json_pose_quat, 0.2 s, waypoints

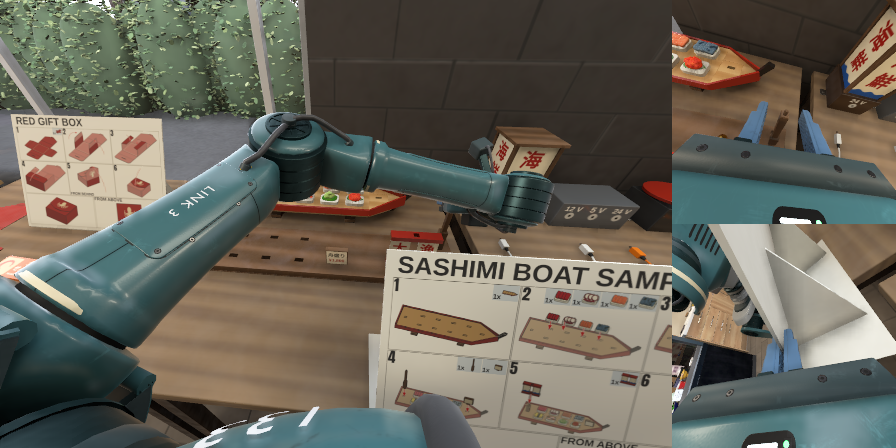R 337 -363 907, -47 77 -44, 83 21 -51, 3. L 610 -61 919, 80 21 -56, 25 -97 0, 45. Base. Head 20 40. Camera 110 29 1218, 73 26 -64, 34 -94 0
{"right": {"position": [0.337, -0.363, 0.907], "rotation": [0.518, -0.618, -0.581, -0.111], "gripper": 0.003}, "left": {"position": [0.610, -0.061, 0.919], "rotation": [0.059, -0.876, -0.114, -0.465], "gripper": 0.045}, "base": [0.000, 0.000, 0.000], "head": [0.346, 0.691]}

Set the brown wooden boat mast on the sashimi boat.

{"right": {"position": [0.336, -0.363, 0.908], "rotation": [0.516, -0.616, -0.585, -0.110], "gripper": 0.000}, "left": {"position": [0.610, -0.061, 0.890], "rotation": [0.060, -0.877, -0.112, -0.463]}, "base": [0.000, 0.000, -0.001], "head": [0.333, 0.686]}
